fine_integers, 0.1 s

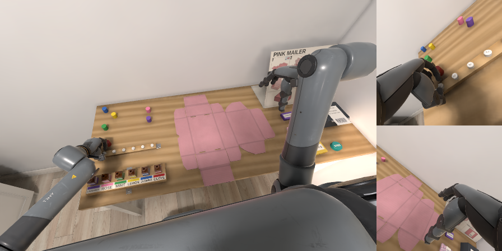R 436 -382 321, 0 0 -100, 100 0 0, 96, tips 17 -13 122, 29 106 123, 6 107 125, -18 107 121. L 505 313 18, 0 1 -100, -100 3 0, 7, tips 17 -30 108, 25 -62 109, 6 -44 75, -13 -40 67. Base. Camera 120 -15 712, 54 -12 -83, -21 -98 0
43603,-38190,32070,-22214,-22213,5,9600,1686,-1269,12194,2906,10595,12350,560,10699,12462,-1797,10678,12108,50528,31282,1829,-21790,22525,54,654,1738,-3002,10783,2536,-6234,10869,560,-4379,7487,-1309,-4013,6672,0,0,0

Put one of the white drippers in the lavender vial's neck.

43590,-38177,32072,-22214,-22213,3,9600,1682,-1267,12195,2905,10593,12350,560,10697,12462,-1797,10676,12109,50538,31282,1816,-21792,22524,35,359,1733,-3050,10778,2536,-5734,10869,560,-4387,7436,-1311,-4013,6594,2,2,2
